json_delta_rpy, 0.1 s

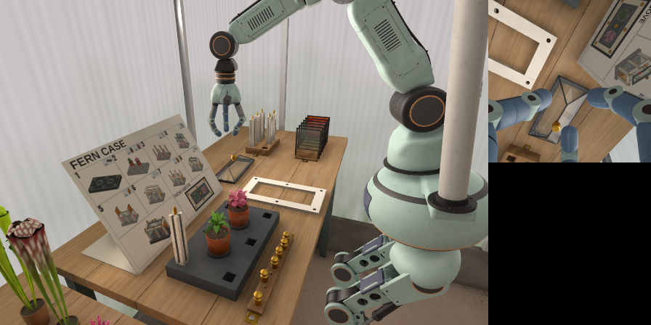R 495 118 224, 2 1 -100, 100 -1 2, 40, tips 0 -28 146, 24 14 146, -24 14 146. Base. Camera 99 879 504, 37 -83 -42, -92 -40 -2

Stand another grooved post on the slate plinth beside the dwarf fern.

{"arm": {"position": {"x": 4.1, "y": -23.5, "z": 0.7}}}
